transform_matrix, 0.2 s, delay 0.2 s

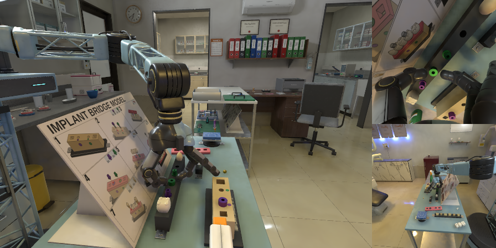R 763 -20 909, 0 0 -100, 77 64 0, 27, tips 0 -26 158, 30 125 157, 0 24 160, -30 125 157. Camera 916 -481 1224, -23 93 -29, 97 23 -1
matrix: -0.638 0.770 -0.001 0.763 0.770 0.638 -0.004 -0.020 -0.002 -0.004 -1.000 0.909; gripper: 0.027; thumb: 0.000 -0.026 0.158; index: 0.030 0.125 0.157; middle: 0.000 0.024 0.160; ring: -0.030 0.125 0.157

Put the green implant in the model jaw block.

matrix: -0.638 0.770 -0.001 0.762 0.770 0.638 -0.004 -0.019 -0.003 -0.003 -1.000 0.909; gripper: 0.017; thumb: 0.000 -0.021 0.158; index: 0.030 0.124 0.156; middle: 0.000 0.019 0.160
